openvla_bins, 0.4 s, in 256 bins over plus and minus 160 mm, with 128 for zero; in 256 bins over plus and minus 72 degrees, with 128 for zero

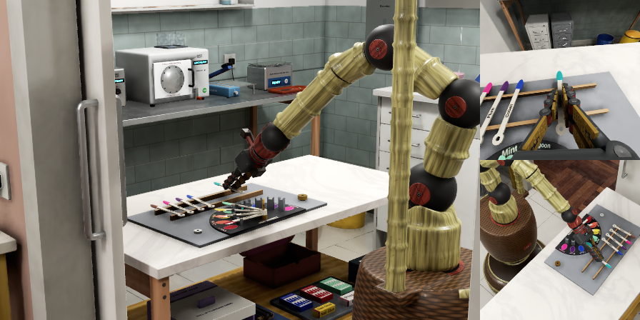R -30 72 2193, -46 49 74, 79 -16 60, 10. Camera 648, -1 -97 -24

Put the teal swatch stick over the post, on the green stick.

148 109 68 128 133 130 12
